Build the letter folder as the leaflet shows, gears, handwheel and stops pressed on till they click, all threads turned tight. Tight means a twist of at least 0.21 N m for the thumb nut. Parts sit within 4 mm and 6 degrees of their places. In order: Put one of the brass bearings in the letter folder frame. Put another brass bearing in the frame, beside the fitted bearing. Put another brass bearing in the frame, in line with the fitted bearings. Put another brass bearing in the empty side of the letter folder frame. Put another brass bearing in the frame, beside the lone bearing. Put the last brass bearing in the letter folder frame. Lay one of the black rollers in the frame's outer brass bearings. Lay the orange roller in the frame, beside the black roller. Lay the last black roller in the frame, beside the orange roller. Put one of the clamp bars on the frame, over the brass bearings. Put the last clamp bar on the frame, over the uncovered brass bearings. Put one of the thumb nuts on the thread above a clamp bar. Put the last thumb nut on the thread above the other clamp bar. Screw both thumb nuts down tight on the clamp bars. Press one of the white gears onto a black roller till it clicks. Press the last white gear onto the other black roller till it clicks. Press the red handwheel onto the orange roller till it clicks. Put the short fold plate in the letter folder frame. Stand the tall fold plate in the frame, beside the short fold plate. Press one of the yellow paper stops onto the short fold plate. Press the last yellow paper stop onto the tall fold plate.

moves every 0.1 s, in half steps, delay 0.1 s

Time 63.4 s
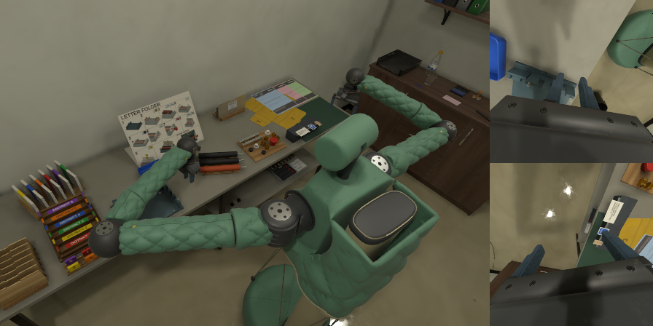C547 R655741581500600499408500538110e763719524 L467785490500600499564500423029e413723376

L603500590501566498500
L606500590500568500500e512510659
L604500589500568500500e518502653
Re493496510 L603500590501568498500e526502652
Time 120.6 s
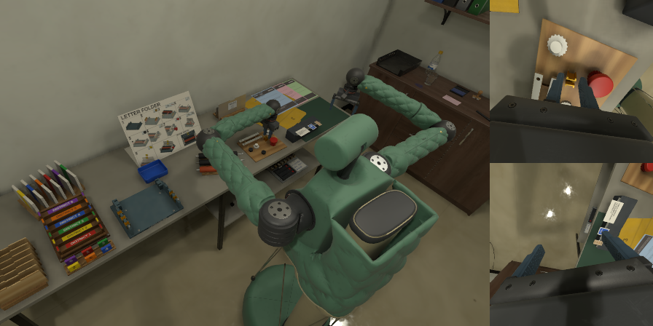C547 R655740581500600500408500538110e763719525 L563808596500600499569500427029e481737500

hold
hold
L499496497503500499471
hold
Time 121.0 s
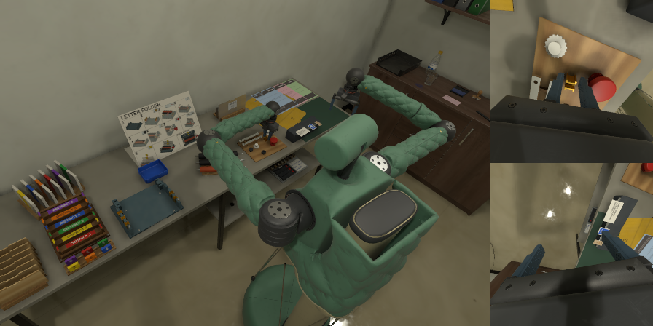C547 R655740581500600500408500538110e763719525 L563808596500600499569499427029e481738500

L499496497500500500500
hold
hold
hold
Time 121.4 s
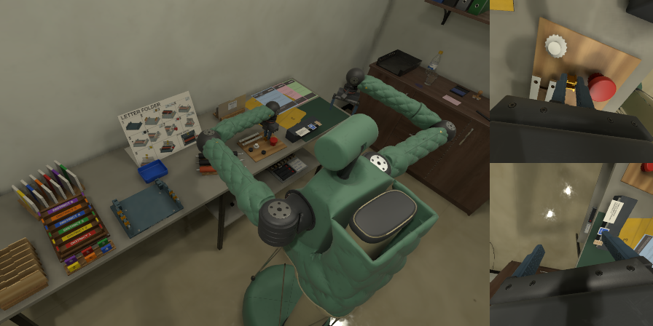C547 R655741581500600500408500538110e763719525 L563808596500600499569500427018e481738500

hold
hold
L498494496
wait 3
L499484497
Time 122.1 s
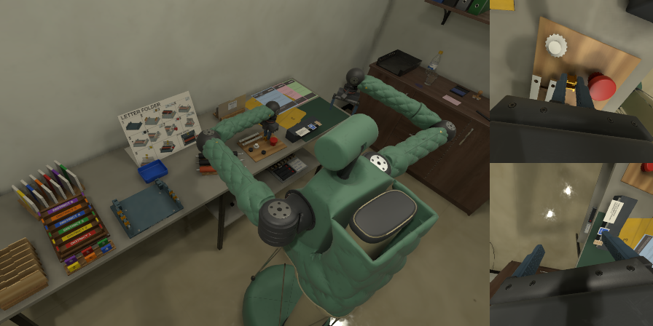C547 R655740581500600500408500538110e763719525 L563808596500600500569500427018e480738500

L496466495500498500500
L487440486500496500500
L472424473500492500500
L450424456500484500500
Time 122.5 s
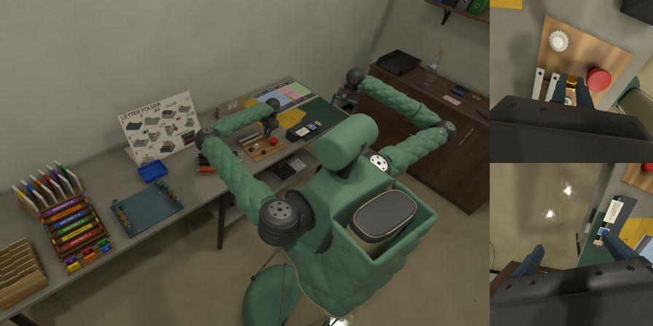C547 R655741581500600499408500538110e763719525 L560798593500600500571500429018e476732498

L433438439500478500500
L419460427500474500500
L414476424498472499500
L414486424498472499500
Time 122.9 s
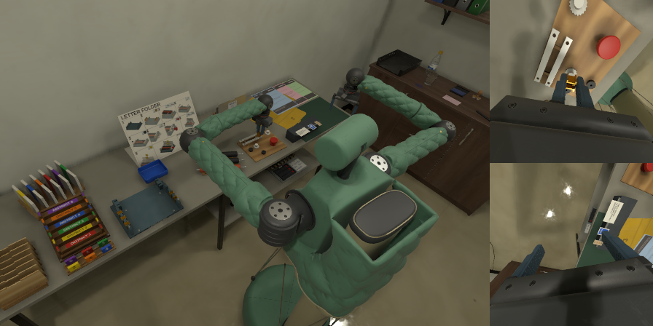C547 R655740581500600500408500538110e763719525 L543789578500600500583500445018e460728486

L411488421500470500500
L414488421499472502500
L413488423497472501500
L414488424498472499500
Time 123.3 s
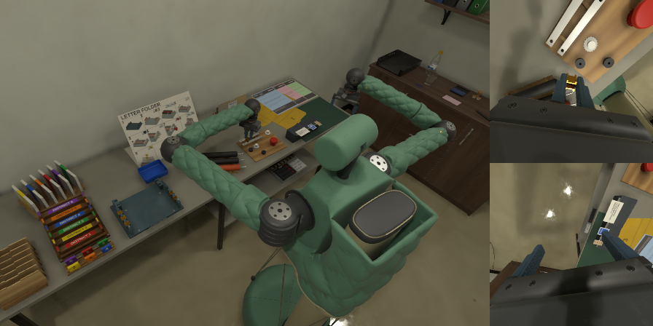C547 R655740581500600500408500538110e763719524 L525787563500600500593500463018e443727469

L414490424500472500500
L413490423500470500500
L414488424499472502500
L414488424497472501500
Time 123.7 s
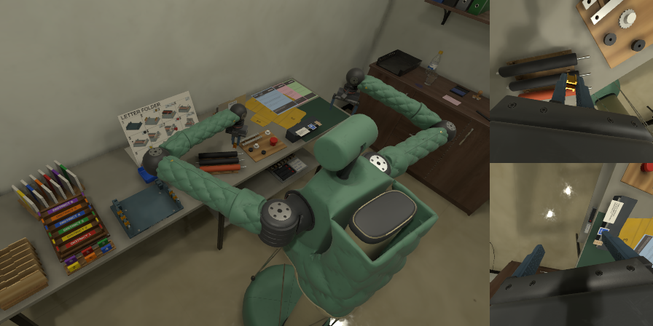C547 R655740581500600500408500538110e763719524 L509785549500600500598500480018e430727450

L413488423498472499500e454494408
L414488424500472500500e457490404
L411486421500472500500
L414490421500472500500
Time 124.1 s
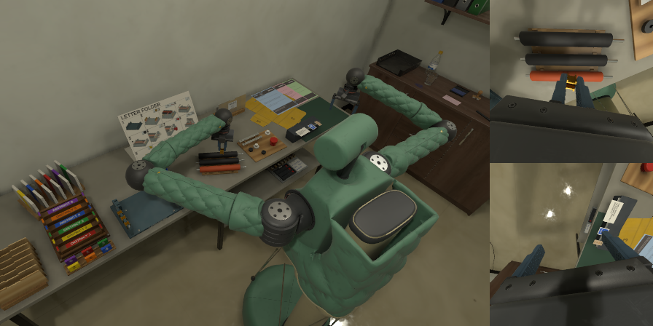C547 R655741580500600500408500538110e763719524 L491784534500600500600500500018e420725428

L414488424500472500500
L416490425499472502500
L414488424497472501500e479490403
L413488423498470499500
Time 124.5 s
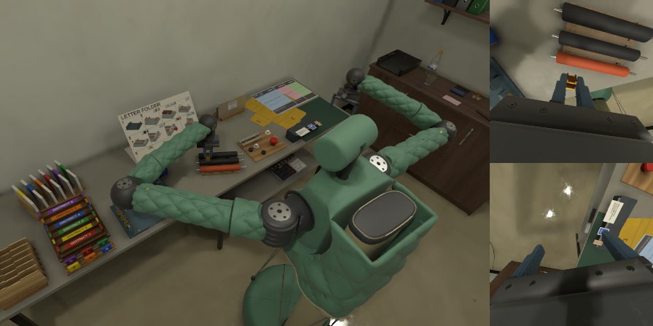C547 R655740581500600500408500538110e763719524 L473782518500600500598500521018e414724406

L414488424500472500500
L415490422500472500500
L414490424499472502500
L413490423499472502500e500490405
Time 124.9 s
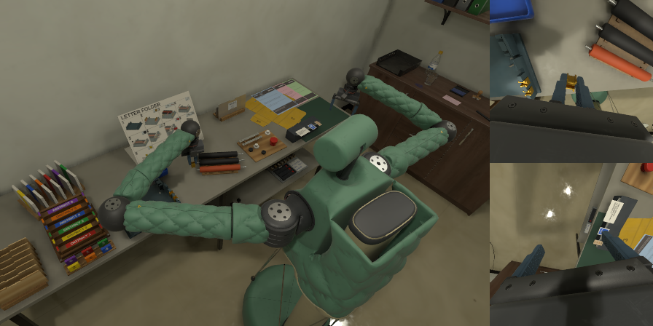C547 R655740581500600500408500538110e763719524 L455780503501600500592500540018e413723383

L414492424500472500500e505492409
L416502425500472500500e507494412
L417516426500472500500
L430542439500478500500
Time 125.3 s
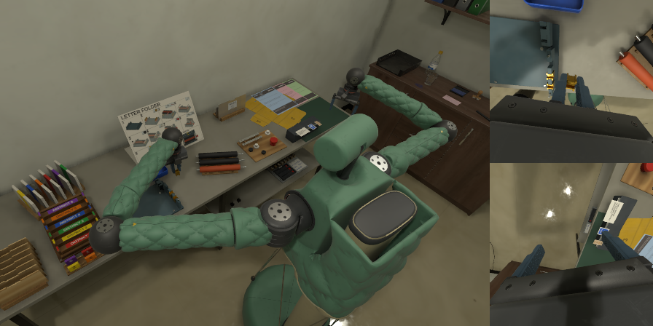C547 R655741580500600500408500538110e763720524 L438781487501600500582500558018e414722363

L450554456500484500500
L472558473
L489540488499496502500
L499518497
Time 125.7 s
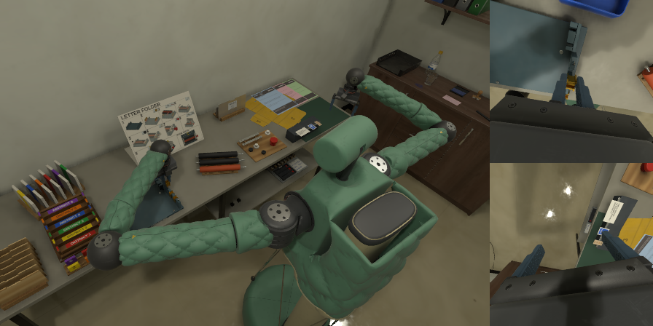C547 R655740581500600500408500538110e763719524 L431792481501600499577500564018e415725357

hold
hold
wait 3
L500500500
hold
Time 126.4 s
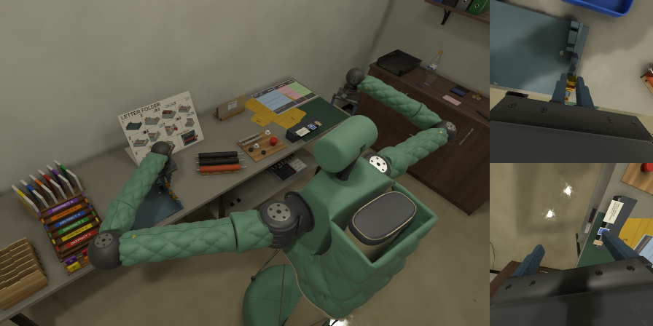C547 R655740581500600500408500538110e763719524 L431792481500600499577500564018e415725357

L501498498
hold
hold
L498502499503500499500
L496508502
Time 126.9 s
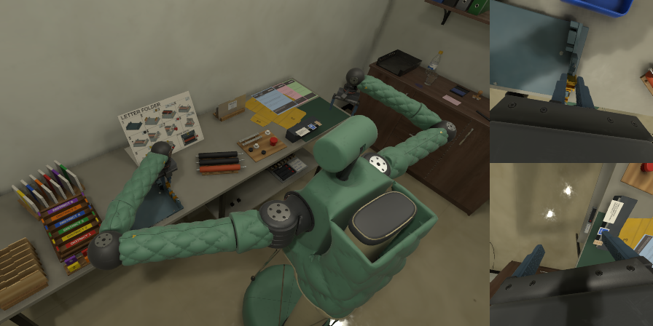C547 R655740581500600500408500538110e763719524 L431793482500600500577500564018e415725357

L497518501
L500524500
L499526497
L499526497
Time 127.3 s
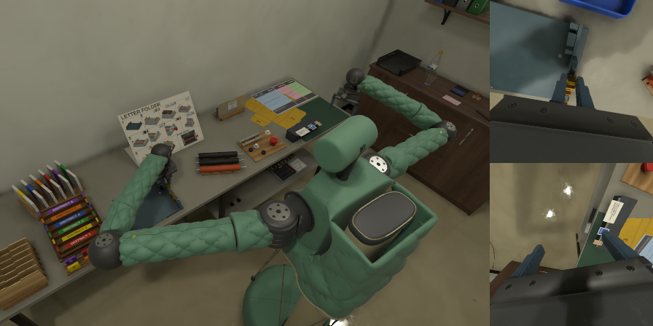C547 R655740581500600500408500538110e763719524 L430798482501600500577500564018e415726357

L499522497502500501500
L501516498
L501508498
hold
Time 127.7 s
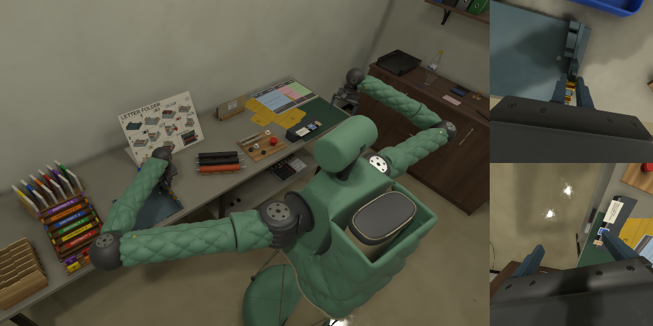C547 R655740581500600500408500538110e763719524 L430801482500600501577500564018e415728357

L499498497
hold
L499498497500500500511
hold
hold
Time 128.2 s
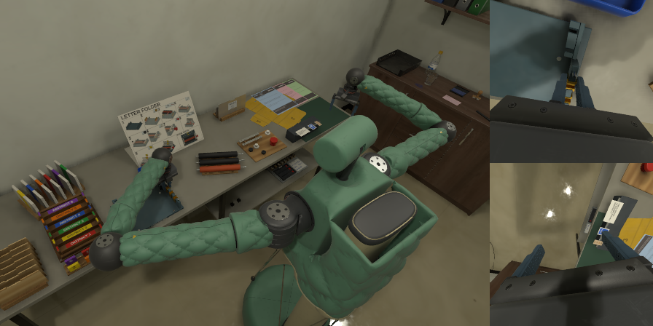C547 R655740581500600500408500538110e763719524 L430802482500600501577500564029e415728357

hold
L501496498
L501486498
L501474498
L499456497e499484509
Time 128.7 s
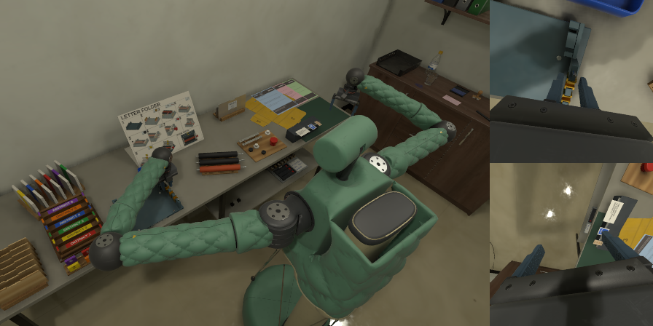C547 R655740581500600500408500538110e763719524 L431798482500600501577500564029e415727357

L499444497
L498448499
L501466498
L501482498
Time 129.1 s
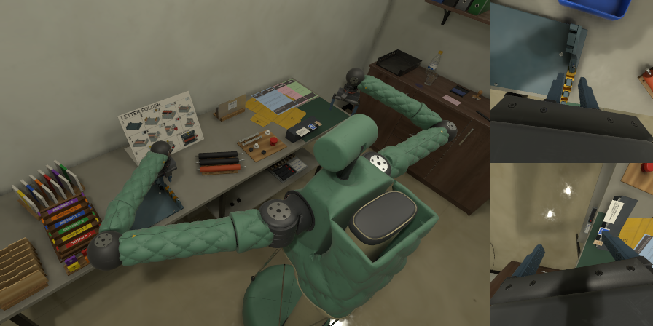C547 R655740580500600500408500538110e763719524 L430790482500600501577500564029e415724356

L499492497
hold
hold
B500500501
B499500508
